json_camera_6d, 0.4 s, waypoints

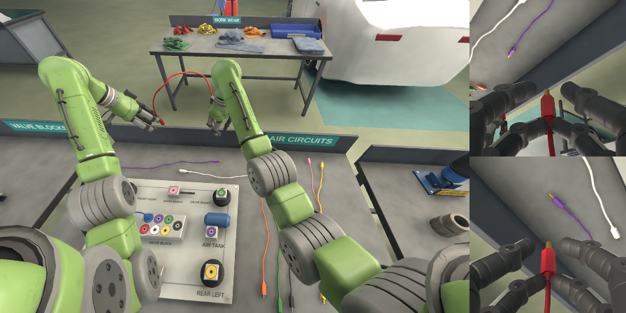R -66 -118 711, -17 47 87, -64 61 -46, 19, tips 18 -18 147, 18 18 147, -18 10 147, -18 -9 146. L -298 -129 627, 37 23 90, -64 -64 43, 20, tips 18 19 147, 18 -18 147, -18 -6 144, -18 11 146. Base. Camera 719, 0 -62 -78
{"right": {"position": [-0.066, -0.118, 0.711], "rotation": [0.745, 0.637, -0.198, -0.645, 0.612, -0.458], "gripper": 0.019, "thumb": [0.018, -0.018, 0.147], "index": [0.018, 0.018, 0.147], "middle": [-0.018, 0.010, 0.147], "ring": [-0.018, -0.009, 0.146]}, "left": {"position": [-0.298, -0.129, 0.627], "rotation": [-0.670, 0.737, 0.089, -0.642, -0.636, 0.429], "gripper": 0.020, "thumb": [0.018, 0.019, 0.147], "index": [0.018, -0.018, 0.147], "middle": [-0.018, -0.006, 0.144], "ring": [-0.018, 0.011, 0.146]}, "base": [0.000, 0.000, 0.000]}

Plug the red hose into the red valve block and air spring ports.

{"right": {"position": [-0.067, -0.116, 0.704], "rotation": [0.746, 0.638, -0.191, -0.644, 0.618, -0.451], "gripper": 0.020, "thumb": [0.018, -0.018, 0.146], "index": [0.018, 0.018, 0.147], "middle": [-0.018, -0.003, 0.141], "ring": [-0.018, 0.003, 0.141]}, "left": {"position": [-0.299, -0.127, 0.621], "rotation": [-0.669, 0.737, 0.092, -0.642, -0.637, 0.427], "gripper": 0.020, "thumb": [0.018, 0.019, 0.147], "index": [0.018, -0.018, 0.147], "middle": [-0.018, 0.011, 0.135], "ring": [-0.018, -0.002, 0.140]}, "base": [-0.068, -0.028, 0.196]}
